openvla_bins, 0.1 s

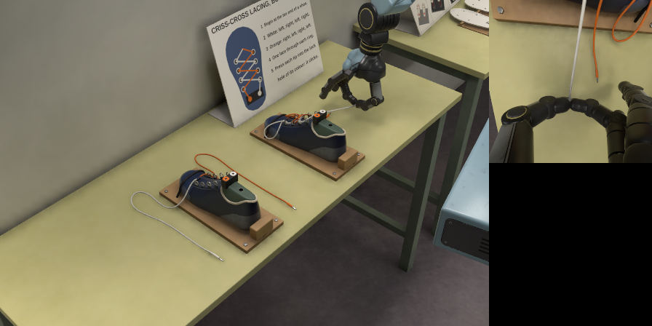R 321 -170 1834, -10 77 63, -72 -50 48, 0, tips 0 -13 159, 30 94 176, 0 8 160, -30 97 175. Base. Camera 1087, -2 -77 -63

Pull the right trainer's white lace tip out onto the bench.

130 130 132 134 129 128 0 128 128 128 128 128 128 128 128 128 128 128 128 128 128 128
